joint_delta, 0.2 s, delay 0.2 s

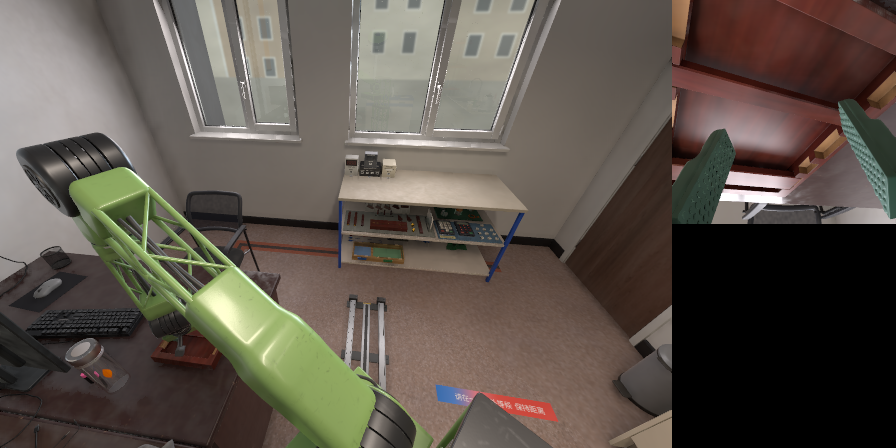R joints -15 54 127 28 -26 2, 756 142 107, 40 -10 -91, 23 97 0, 76. Torso joints 801. Base. Camera 2 132 979, 58 -58 -58, -71 -71 0

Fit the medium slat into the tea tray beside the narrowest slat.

R461495511603496519500 B500500500
